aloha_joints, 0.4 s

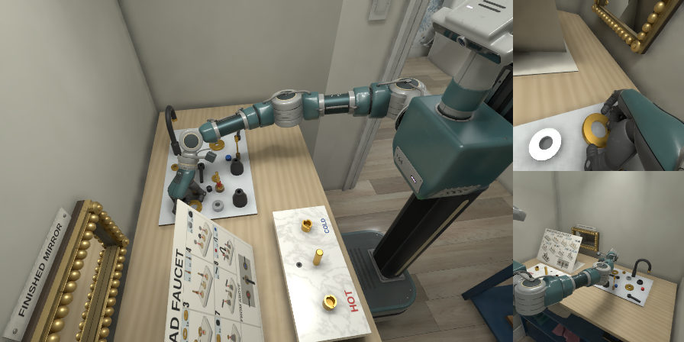R joints 81 17 -83 34 115 -61 -34, 724 -53 11, -20 20 -96, 70 72 0, 36, tips 15 12 111, 15 81 112, 6 43 74, -10 40 66, -22 39 60. Torso joints 578. Base. Camera 566 456 717, -7 -67 -74, -99 12 -2
[1.409, 0.300, -1.451, 0.595, 2.014, -1.067, -0.591, 0.37, 0.015, 0.012, 0.111, 0.015, 0.081, 0.112, 0.006, 0.043, 0.074, -0.010, 0.040, 0.066, -0.022, 0.039, 0.060, 0.578, 0.000, 0.000, 0.000]

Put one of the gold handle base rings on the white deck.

[1.400, 0.294, -1.447, 0.582, 2.012, -1.064, -0.602, 0.30, 0.016, 0.018, 0.106, 0.016, 0.076, 0.107, 0.006, 0.043, 0.075, -0.010, 0.040, 0.066, -0.021, 0.039, 0.060, 0.577, 0.000, 0.000, 0.000]
